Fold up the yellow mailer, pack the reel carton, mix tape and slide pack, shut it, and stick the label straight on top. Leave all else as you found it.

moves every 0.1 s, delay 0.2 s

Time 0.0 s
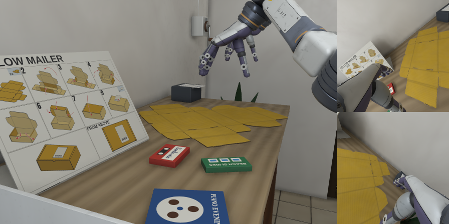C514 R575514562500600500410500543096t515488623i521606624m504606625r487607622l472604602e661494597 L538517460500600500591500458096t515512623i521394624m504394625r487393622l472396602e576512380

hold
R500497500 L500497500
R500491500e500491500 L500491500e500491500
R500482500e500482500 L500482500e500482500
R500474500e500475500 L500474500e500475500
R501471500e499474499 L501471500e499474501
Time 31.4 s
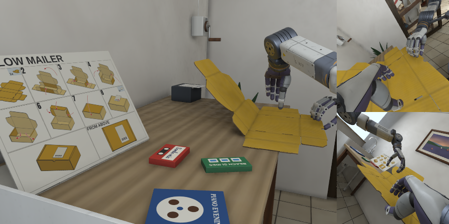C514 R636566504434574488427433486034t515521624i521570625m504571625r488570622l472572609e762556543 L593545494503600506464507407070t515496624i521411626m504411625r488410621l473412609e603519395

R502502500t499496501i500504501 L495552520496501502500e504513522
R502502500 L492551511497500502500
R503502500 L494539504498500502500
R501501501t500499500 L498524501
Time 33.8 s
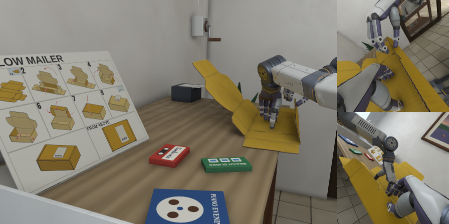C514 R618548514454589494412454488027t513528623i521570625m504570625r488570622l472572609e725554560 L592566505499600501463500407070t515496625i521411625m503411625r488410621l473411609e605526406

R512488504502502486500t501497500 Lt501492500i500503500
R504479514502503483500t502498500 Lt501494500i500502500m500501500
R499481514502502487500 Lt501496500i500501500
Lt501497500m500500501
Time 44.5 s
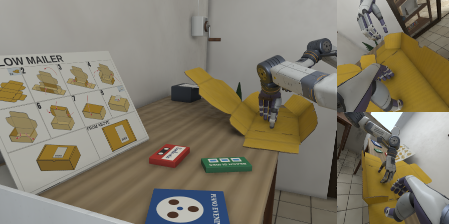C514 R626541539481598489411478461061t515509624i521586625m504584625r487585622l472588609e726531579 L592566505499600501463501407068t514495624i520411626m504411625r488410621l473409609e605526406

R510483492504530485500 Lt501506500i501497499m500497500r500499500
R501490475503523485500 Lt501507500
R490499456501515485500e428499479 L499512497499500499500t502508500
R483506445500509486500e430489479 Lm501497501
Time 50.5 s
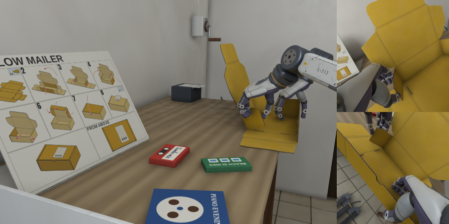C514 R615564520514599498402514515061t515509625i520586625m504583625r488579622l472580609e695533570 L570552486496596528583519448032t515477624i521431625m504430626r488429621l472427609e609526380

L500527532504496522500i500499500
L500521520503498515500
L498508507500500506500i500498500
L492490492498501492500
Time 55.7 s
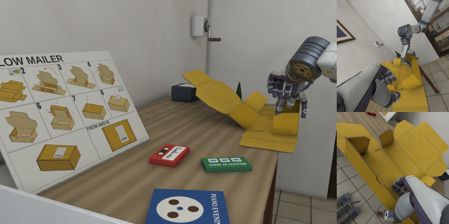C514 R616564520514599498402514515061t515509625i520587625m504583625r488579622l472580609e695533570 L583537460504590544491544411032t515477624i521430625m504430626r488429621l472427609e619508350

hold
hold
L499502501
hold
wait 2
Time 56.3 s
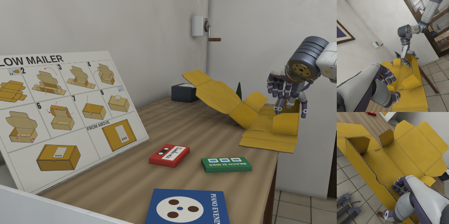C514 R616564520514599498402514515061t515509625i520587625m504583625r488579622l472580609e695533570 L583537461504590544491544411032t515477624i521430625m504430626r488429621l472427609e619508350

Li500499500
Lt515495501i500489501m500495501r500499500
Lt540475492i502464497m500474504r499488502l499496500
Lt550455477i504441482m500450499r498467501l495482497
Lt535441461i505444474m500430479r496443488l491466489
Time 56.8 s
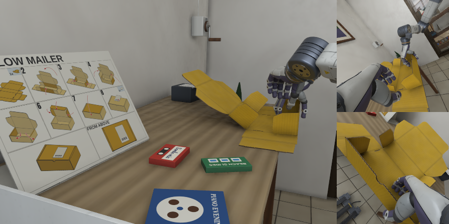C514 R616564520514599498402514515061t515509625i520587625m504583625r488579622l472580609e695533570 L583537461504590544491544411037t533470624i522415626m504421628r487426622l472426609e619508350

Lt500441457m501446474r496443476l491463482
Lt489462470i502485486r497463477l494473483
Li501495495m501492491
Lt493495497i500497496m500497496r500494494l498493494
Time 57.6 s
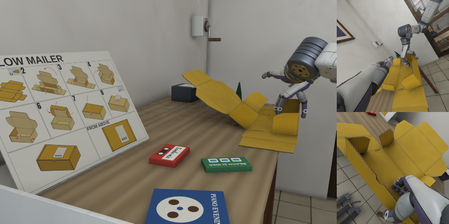C514 R616564520514599498402514515064t515508625i520588625m504584625r488581622l472583609e695533570 L580539463512590541496542409029t555396574i526357598m504347602r482355597l460378586e617510352

Rt500494500m500508500l501506499 L462522526490499469500
Rt500496500i501506500m500507500 L464519524490500471500e470505567
Ri501507500 L466517522491500473500e474498569
Ri501507499m500505500l500501500 L475516517493500479500
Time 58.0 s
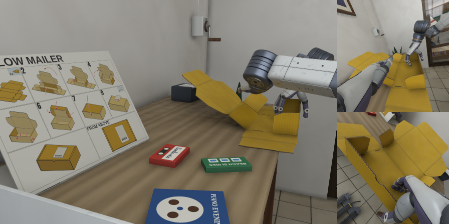C514 R616564520514599498402514514074t515501625i520588626m504591625r487592622l473591608e695533570 L569546471545584531509530405028t555396574i526359600m504347602r482355597l460377585e605515377

Ri501508499 L489518511495499486500
Ri502508499l500502500 L503519502
Ri502509500l499502499 L512518496499500499500
Rt500501500i502509499m500504501 L515515494502502502500
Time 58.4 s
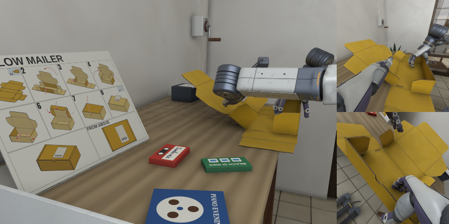C514 R616564520514599498402514514076t515500624i520589625m504592625r487592622l473593608e695533570 L566552475562575525515520403028t555396574i526359600m504347602r482355597l460377585e601516392

Rt500502500i502510499 L516513494505503505500
L516514493509505509500r500499499
Ri502509499 L518516492511506514500
L519519493513506519500
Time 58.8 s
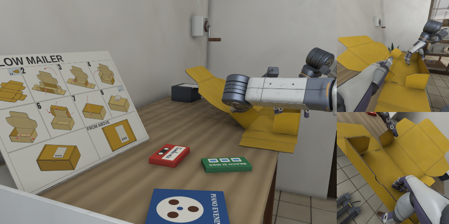C514 R616564520514599498402514514076t515501624i521591626m504593625r487592622l473591609e695533570 L572556473558577528510527404028t555396574i526359600m504347602r483352593l460377585e605520385

Rt499501499 L517522495513504524500r499504505e519513469
Ri501509498m499503501 L515524496512502527500
L513523497511501527500r498505505
L513521498510500523500r499505506
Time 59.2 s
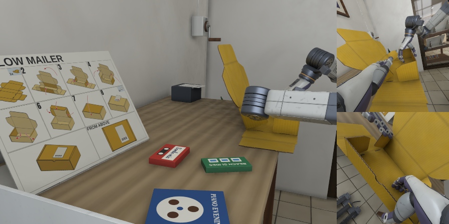C514 R616564520514599498402514514077t515502624i522596625m504593625r487592622l473591609e695533570 L578564471530586542491546412028t555396574i526359600m504347602r483351593l460377585e612525373

Rt500500501i500502500m500503502 L512518499507500516500r499507507
Ri499495501 L511515501504500510500r500505505
Rt500500501i499493502 L508513505501500505500i501498497r501505506
R501496501i499493501m500504502 L506513505i503499498r502503504
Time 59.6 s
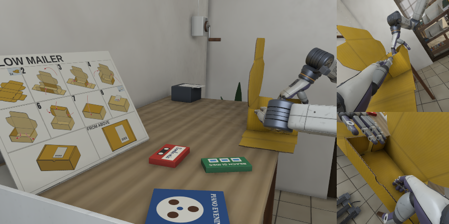C514 R616564520514599498402514514080t515501624i522599624m504592625r487592622l473591609e695533570 L582569471513585550482552417029t555396574i524357598m504347602r480355596l460377585e619530365

R501473501i499494501m500505502 L504511503i504499499
R500450501 Lr502505506
R500436499i500499500m500498499 Li505500500r502505506
R501448499m500497499 Li506501500
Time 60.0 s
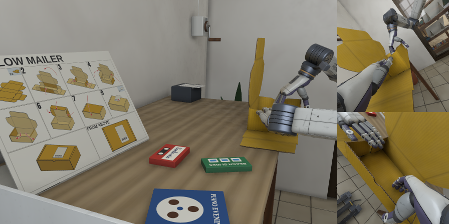C514 R616555520516599498402516514077t515501625i521592625m504596627r487592622l473591609e691529571 L583570472512585552482553417031t555396574i523354594m504347602r481353594l460377585e620531365

R500473500m500497499 Lr502506507
Li506502501
R500501500 Li506503502r502506508
Li506504502r501507508
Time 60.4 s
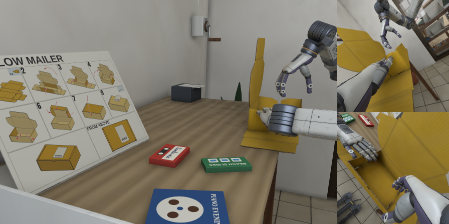C514 R617541520517599498403517514076t515502625i521592625m504593626r488592622l473591609e686524571 L583570472512585552482553417031t555396574i525353593m504347602r482353594l460377585e620531365

Li506503502r501508509
Li505502500r501509510
Li502505504
R500500500 Li501504503
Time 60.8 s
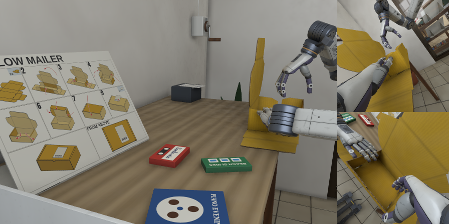C514 R617541520517599498403517514076t515502625i521592625m504592625r488592622l473591609e686524571 L583570472512584552481553418030t555396574i530355593m504347602r481353595l460377585e620531365

Li500503504r503510511
L502508500r503510511
Li499502503r503511512
Li499503504
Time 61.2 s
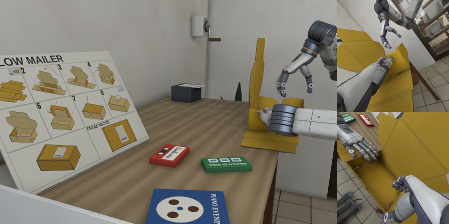C514 R617541519517599498403517514076t515502625i521592625m504592625r488592622l473591609e686524571 L583570472511584552481554418029t555396574i530356594m504347602r482353595l460377585e620531365

R500501503499498501500r500498500l500501500 Li498502504
R504504515496489508500t501506501i500496501m500498500 Lr503511512
R509507529493480515500t500502500i500498500 Li499503504
R514509539491474520500t501508500i500495500m500498500 Lr503512512
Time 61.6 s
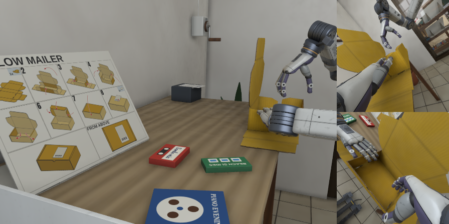C514 R617541521514599497401514509074t515503625i521591626m504592625r488591622l473591608e690525573 L583570472511584553481554418030t555396574i527356596m504347602r482354596l460377585e620531365

R514509540491472521500t501517499i500491500m500495500 Lr503511512
R514509539491472521500t500501500i500499500m500498500 Li500503503r503512512
R513509539492473520500t499493500i500504500m500501500 Li500503503
R513508539492476519500m500502500 Li501503503r503511511
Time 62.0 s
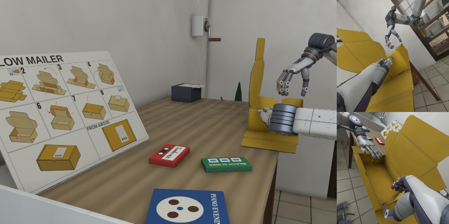C514 R622545535490599486405487472056t516515625i521583626m504588626r488590622l473592608e721524583 L583569472511584553481554418029t555396574i526358597m504347602r482354597l460377585e620531365

R512509539492477518500e537500499 Li501503503r503511511
R512509539492478518500e522520489
R515512542491476519500e508536480 Li502503503r500510510
R519516546489475520500e498537479
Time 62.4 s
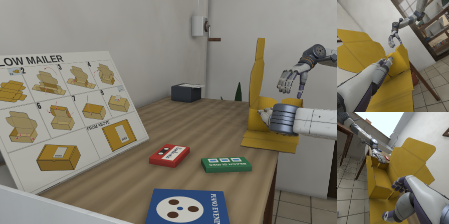C514 R628548551471590468428458445070t514505625i521589626m504590626r488590622l473592608e737525583 L583570472511584553481554418028t555396574i525358598m504347602r485356598l460377585e620531365

R523523552485479520500 Li503502503r499510509
R522530548484485517500 L501510500497501500500i503502503r498509509
R514535529488491510500
R504532509494495504500 Li503502503r498509509
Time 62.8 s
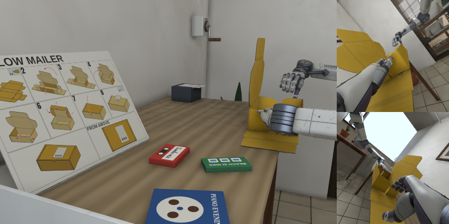C514 R636555568461575447455434440070t514504625i521589626m504590626r488590622l473592608e735537575 L583570472511584553481554418029t555396574i526357597m504347602r485357599l460377585e620531365

R497522495 L501509499i504502503r498509509
R494511487 Lr497509509
R490505478 Lr497508508
R488493474501497500500
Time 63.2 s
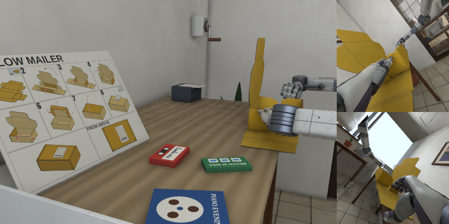C514 R636564567460570441460429442070t514504625i521589626m504590626r488590622l473592608e731542572 L583569472511584553480554418030t555396574i526355595m504347602r483356598l460377585e620532365

R490471479501490500500e486492506
R491451486501486499500e479483513 Li504505505
R487444486502490499500t501501500e479482514
R482447480502496498500e483486510 Lr498507508
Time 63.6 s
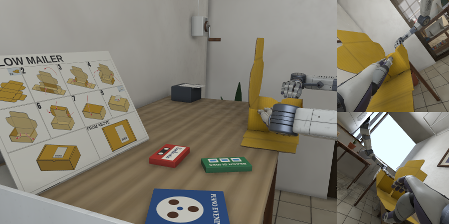C514 R633554560466571438466430437072t515502625i521589626m504590626r488590622l473592608e726540574 L583569472511584553480554418030t555396574i526355596m504347602r482356598l460377585e620531365

R478450473503499498500t500502500
R475456466 Li504503504
R473463460501500500500t499504500 Li503503504r501508509
R472471454 Lt499500500
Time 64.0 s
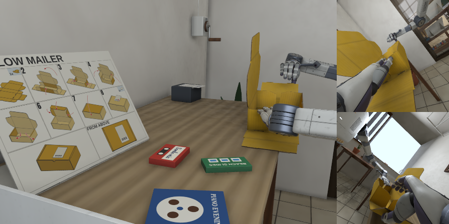C514 R624533549471574440467433433074t516501624i521589626m504590626r488590622l473592608e719535577 L583569472511584553481554418030t556396574i528356596m504347602r480353595l460377585e620532365

R471478451t499505500 Lt500500501i502504505r500508509
R475481456502501499500e474496495 Li503504505r499508508
R485476475508501496500t499504500e479481506
R498478500513500494500 Lr497508507l499500500
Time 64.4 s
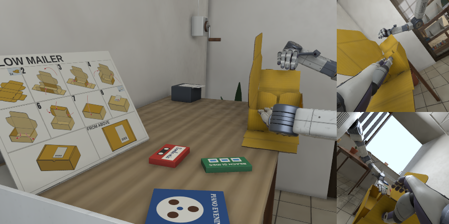C514 R614523531472576442466435432071t515504624i521589626m504590626r488590622l473592608e708535574 L583569472512584553480554418031t556396575i527354594m504347602r484355598l461377585e620532365

R510495528512500495500t499503500 Lt500500499i504506506r496508507
R517515546509500496500 Li504506507
R520524555508500496500t500499500 Li504505506r496508507
R520525556507500496500t501497500 Li504507507r495508507
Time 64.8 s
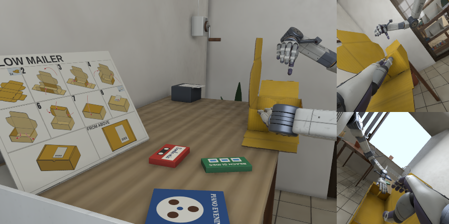C514 R617522540477585453462448423068t514507624i521589626m504590626r488590622l473592608e708526580 L583570472512584553480554418030t555396574i526355595m504347602r485357599l460377585e620532365

R520525555507500496500 Li505506506r495507507
R520526554506500497500e519491508 Li505506506r495506506
R521528554e517492507 Li505506506r495506506
R521530553e516492506 Lr495506506
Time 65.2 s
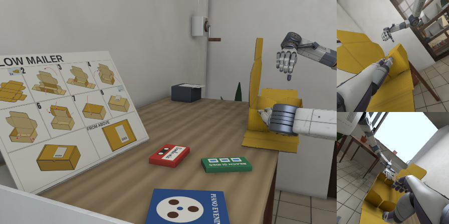C514 R626531562481590461460457419070t515504624i521589626m504590626r488590622l473592608e716523583 L583570472512584553480554418030t556396574i527356596m504347602r484358599l460377585e620531365

R521531553499500500500e511495504 Li504507507r494506506
R517526544498500501500 Li504507507
R510516526 Li504507507r495505506
Li504507507r495505505
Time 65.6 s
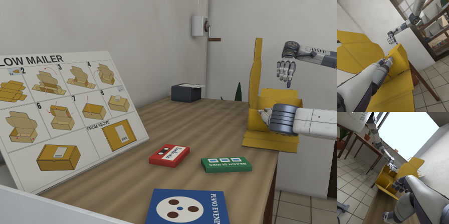C514 R636544583480589460460455420071t515504624i521589626m504590626r488590622l473592608e721522584 L583569472512584553480554418029t556396574i526358597m504347602r482357599l460377585e620532365

Lr495505505
Lr495505505
hold
hold
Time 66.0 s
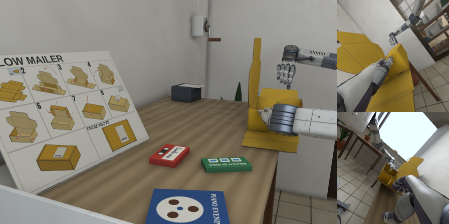C514 R636544584480590460460456420071t515504624i521589626m504590626r488590622l473592608e721522584 L583569472512584553480554418029t556396574i526358598m504347602r482355597l460377585e620532365

Lr496506506
R498502500 Li505506507
R494514501499499500500 Lr497506506
R488530502498497500500 Li505505506r497506506
R486535501498496501500 Li505505506
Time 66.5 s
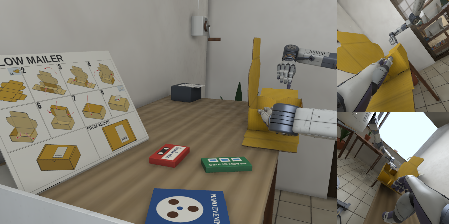C514 R636545584480590460461455420071t515504624i521589626m504590626r488590622l473592608e720522584 L583569472512584553480554418029t556396574i527357597m504347602r481355597l460377585e620532365

R486530497498496501500
R486519486496498502500 Li505505505r497505506
R484509472493499503500 Li505507507
R484496465489500504500
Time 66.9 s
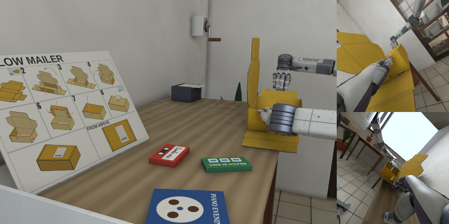C514 R630557582480587456465451420071t515504624i521589626m504590626r488590622l473592608e711526580 L583569472512584553481554418030t556396574i527355595m504347602r482355597l460377585e620531365

R483485461486499505500m500504500e499514491 Li504507508r497505506
R483479460486499505500m500506500e499512492 Lt502500500i503505505r498505505
R483476460488500505500m500504500e499511493 Lt503500500
R484479463492500503500 Lt500499500r498507508l501499499
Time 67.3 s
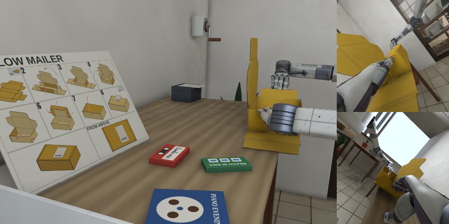C514 R625552570475578443469438428070t515504624i521589626m504589625r488590622l473592608e710532577 L583569472512584553481555419029t556397574i528357598m504347602r481353595l460377585e620532365

R484483464495500501500 Lr498507508
R485487467 Lt501500500i503504503r497506506
R486490469m501500501 Lt500500499i503504503r496507506
R487493471 Li503504502r495506505
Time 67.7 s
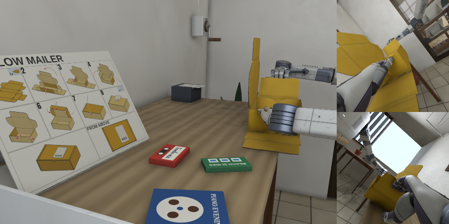C514 R619544555472571435472430435072t515504624i521589626m504591625r488590622l473592608e709535574 L583569472512584554480555419029t556396574i527358599m504347602r484355597l461377585e620532365

R487495470501500500500i500501500m500499500 Lt498499500i504503501r495507506l499499499
R487500471503500499500e494501497 Lt499500500i504502500r495506504
R487504472505500498500 Lt498499501i503501499r495506505
R488510475510500496500 Lt500501501i503500499l499500500
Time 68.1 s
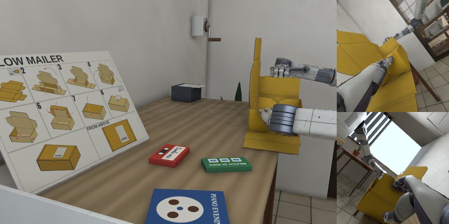C514 R614541544472572436472430434071t515504624i521589626m504591626r488590622l473592608e707537572 L584570472512584553480554418028t556396574i527359598m504347602r483355597l460375583e620532365

R490515478514500494500i500501499 Lt499500501i502499499r495504504
R492519483517500493500 Li501501502l499501501
R493522487518500492500 Lr496504504l500501501
R495516492513501495500 Lt499500501i500504505
